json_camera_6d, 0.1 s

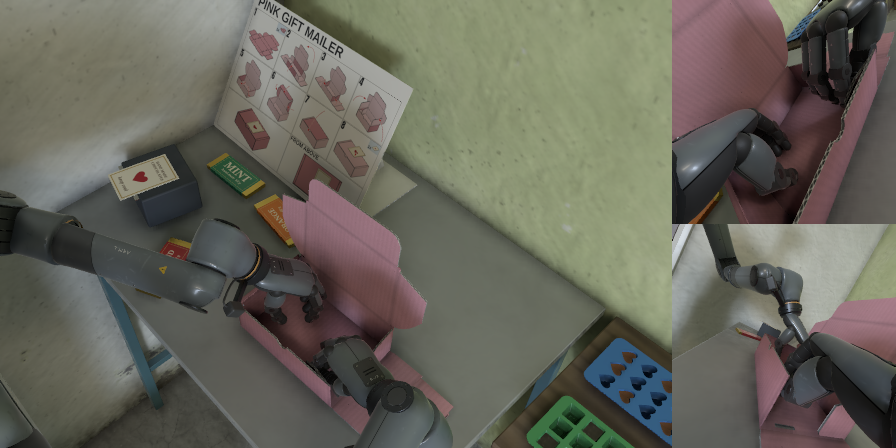R -21 227 1113, -43 22 87, -36 -93 6, 0, tips 16 40 123, 24 52 125, 6 50 124, -13 52 121. L -69 152 1200, 0 66 75, -97 19 -17, 28, tips 17 -25 123, 26 -69 124, 6 -70 125, -15 -70 121. Base. Camera 1024, 0 -66 -75
{"right": {"position": [-0.021, 0.227, 1.113], "rotation": [-0.828, 0.287, -0.481, -0.356, -0.933, 0.056], "gripper": 0.000, "thumb": [0.016, 0.040, 0.123], "index": [0.024, 0.052, 0.125], "middle": [0.006, 0.050, 0.124], "ring": [-0.013, 0.052, 0.121]}, "left": {"position": [-0.069, 0.152, 1.200], "rotation": [0.260, 0.727, -0.635, -0.966, 0.194, -0.174], "gripper": 0.028, "thumb": [0.017, -0.025, 0.123], "index": [0.026, -0.069, 0.124], "middle": [0.006, -0.070, 0.125], "ring": [-0.015, -0.070, 0.121]}, "base": [0.000, 0.000, 0.000]}

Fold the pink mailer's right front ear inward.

{"right": {"position": [-0.017, 0.227, 1.118], "rotation": [-0.828, 0.285, -0.484, -0.354, -0.933, 0.057], "gripper": 0.000, "thumb": [0.017, 0.043, 0.123], "index": [0.024, 0.049, 0.123], "middle": [0.006, 0.049, 0.124], "ring": [-0.013, 0.052, 0.121]}, "left": {"position": [-0.071, 0.164, 1.214], "rotation": [0.260, 0.728, -0.634, -0.965, 0.173, -0.197], "gripper": 0.043, "thumb": [0.016, -0.019, 0.124], "index": [0.027, -0.085, 0.126], "middle": [0.006, -0.073, 0.127], "ring": [-0.015, -0.070, 0.121]}, "base": [0.000, 0.000, 0.000]}
